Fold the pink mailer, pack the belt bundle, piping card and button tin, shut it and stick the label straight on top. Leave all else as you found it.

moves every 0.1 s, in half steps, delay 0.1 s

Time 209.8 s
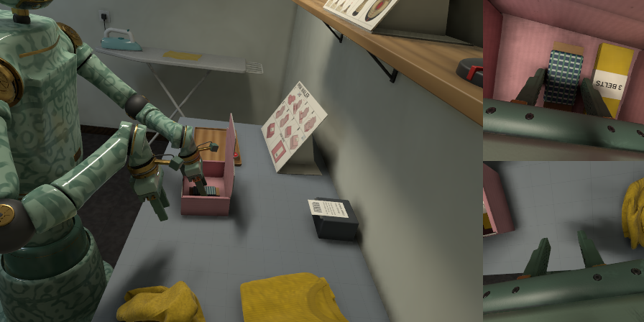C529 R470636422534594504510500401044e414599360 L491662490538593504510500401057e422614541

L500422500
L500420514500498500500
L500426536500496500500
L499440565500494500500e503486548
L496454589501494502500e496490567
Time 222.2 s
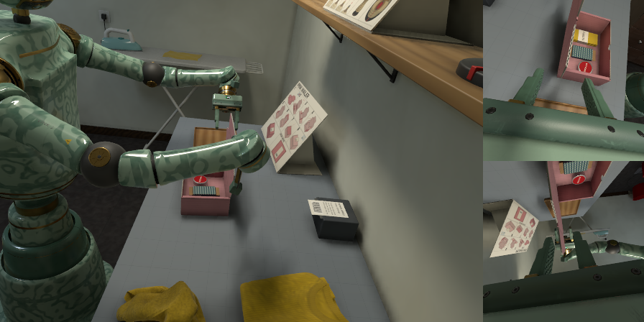C529 R512605453489551586401504485031e446584393 L505623535507566426401500490060e429590568

L498498501
R500498500
hold
R498500504 L499500498500500500470
R497500521 L500508493
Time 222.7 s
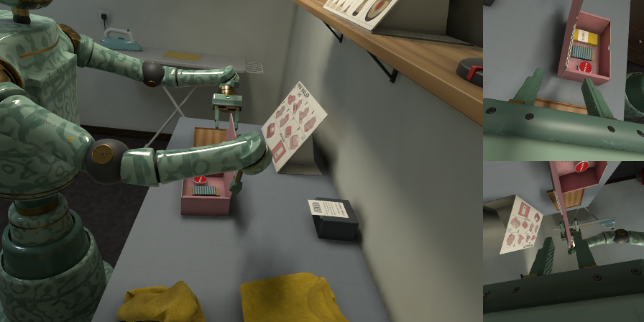C529 R514603454491547588400500490031e447584395 L505623535507566426401500490060e429590569

R496498541 L500516486
R494498557 L502524477
R493498559 L501526473
R493498555 L500524471
R492498546 L501520476
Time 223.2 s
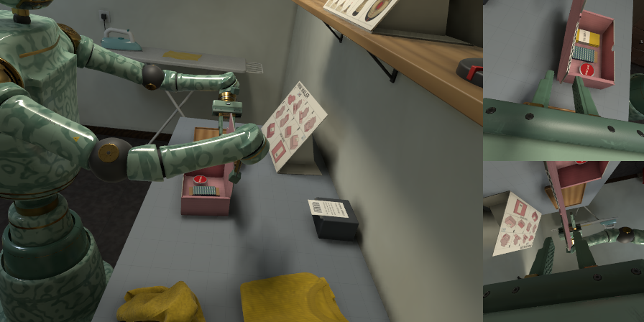C529 R513603466491547588400500490031e448585399 L506628529507566426400499490030e429592566

R494498528 L500512486
hold
hold
hold
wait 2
R500500500500500500469 L500498500500500500469
